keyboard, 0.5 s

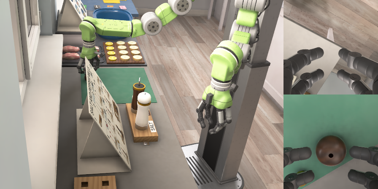R -209 844 1593, 0 100 0, -41 0 -91, 47, tips 19 -32 130, 18 32 131, -18 32 130, -18 -31 131. L 283 658 926, 0 100 0, 60 0 -80, 21, tips 18 18 147, 18 -18 147, -18 -18 146, -18 18 147. Base. Camera 887, 4 51 86, 100 -8 0

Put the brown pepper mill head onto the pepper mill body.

R> d2 f36 s2 x1
